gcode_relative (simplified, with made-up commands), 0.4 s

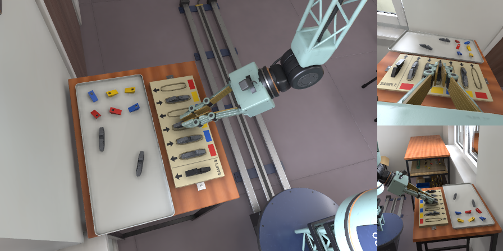R 540 -481 60, 81 0 -59, 0 -100 0, 10. Base. Camera 729 -169 805, -22 -36 -91, -96 26 13

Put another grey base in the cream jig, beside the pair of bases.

G91 G1 X0.2 Y0.1 Z-11.6 A0.0 B0.0 C0.0 S0.0
